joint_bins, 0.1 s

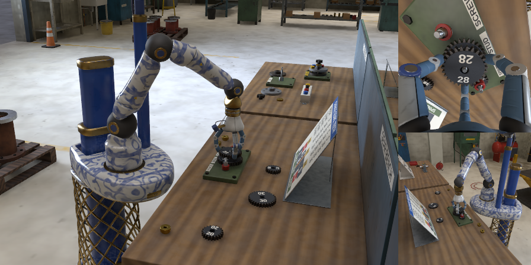R joints -28 23 39 110 -19 53 -80, 268 362 929, 1 -1 -100, -92 40 -1, 79, tips 0 -50 147, 43 24 147, -37 22 146. Torso joints 488. Base. Camera 1531 -663 1648, -77 53 -37, 56 83 1

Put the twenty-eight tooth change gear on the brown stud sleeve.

127 129 127 129 127 126 129 116 128 128 128 128 128 128 128 128 128 128 128 128 128
